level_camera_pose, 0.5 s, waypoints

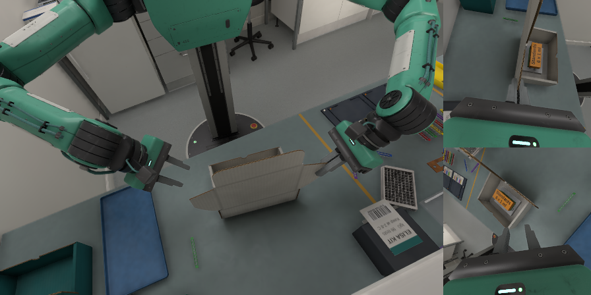R -171 484 266, 49 87 11, -43 35 -83, 34. L 170 527 276, -62 77 -14, -23 -1 97, 2. Base. Camera 689, -12 81 57, 99 14 0
R457621316549587511457535417034 L542632319438577486477499597002 B500500500

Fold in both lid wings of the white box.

R455619309556582513490522403034 L542632319438577486477499597004
